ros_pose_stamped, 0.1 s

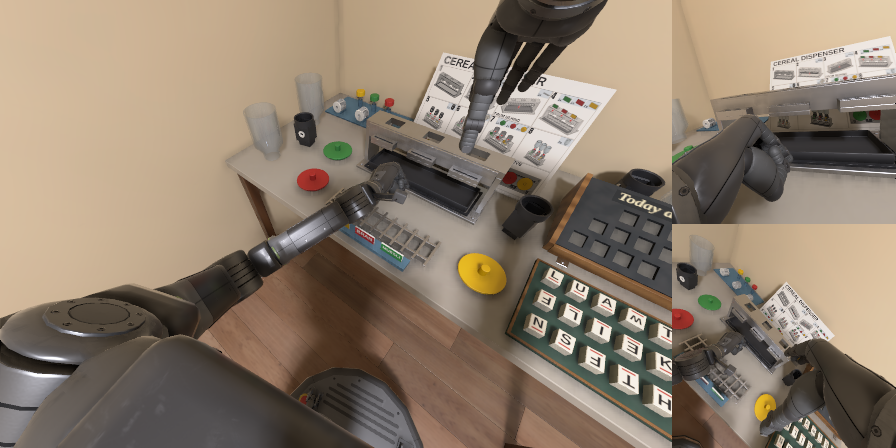R 437 13 383, 0 0 -100, 100 0 0, 96, tips 15 -12 123, 21 106 124, 4 106 125, -13 107 122, -28 104 102. L 652 98 50, 54 -46 -70, -84 -23 -50, 0, tips 21 -44 80, 18 -46 124, 7 -44 74, -10 -40 66, -22 -38 60. Base. Head 26 48. Camera 105 35 546, 54 29 -79, 43 -90 -4
right_pose: {position: {x: 0.4367, y: 0.0129, z: 0.3833}, orientation: {x: 0.707, y: 0.707, z: 0.000, w: 0.001}}
right_gripper: {position: 0.0960}
right_thumb: {thumb_x: 0.0149, thumb_y: -0.0120, thumb_z: 0.1231}
right_index: {index_x: 0.0211, index_y: 0.1057, index_z: 0.1242}
right_middle: {middle_x: 0.0039, middle_y: 0.1063, middle_z: 0.1253}
right_ring: {ring_x: -0.0126, ring_y: 0.1067, ring_z: 0.1216}
right_little: {little_x: -0.0282, little_y: 0.1044, little_z: 0.1022}
left_pose: {position: {x: 0.6522, y: 0.0982, z: 0.0502}, orientation: {x: -0.681, y: 0.622, z: -0.386, w: 0.013}}
left_gripper: {position: 0.0000}
left_thumb: {thumb_x: 0.0214, thumb_y: -0.0439, thumb_z: 0.0804}
left_index: {index_x: 0.0177, index_y: -0.0459, index_z: 0.1238}
left_middle: {middle_x: 0.0065, middle_y: -0.0438, middle_z: 0.0741}
left_ring: {ring_x: -0.0103, ring_y: -0.0402, ring_z: 0.0660}
left_little: {little_x: -0.0224, little_y: -0.0383, little_z: 0.0602}
base: {forward: 0.0000, left: 0.0000, turn_left: 0.000}
head: {pan: 0.449, tilt: 0.832}

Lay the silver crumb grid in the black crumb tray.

right_pose: {position: {x: 0.4367, y: 0.0130, z: 0.3834}, orientation: {x: 0.707, y: 0.707, z: 0.000, w: 0.001}}
left_pose: {position: {x: 0.6407, y: 0.1022, z: 0.0505}, orientation: {x: -0.709, y: 0.596, z: -0.375, w: 0.013}}
left_thumb: {thumb_x: 0.0216, thumb_y: -0.0446, thumb_z: 0.0807}
left_index: {index_x: 0.0173, index_y: -0.0484, index_z: 0.1244}
left_middle: {middle_x: 0.0065, middle_y: -0.0438, middle_z: 0.0740}
left_ring: {ring_x: -0.0103, ring_y: -0.0402, ring_z: 0.0662}
left_little: {little_x: -0.0224, little_y: -0.0384, little_z: 0.0601}
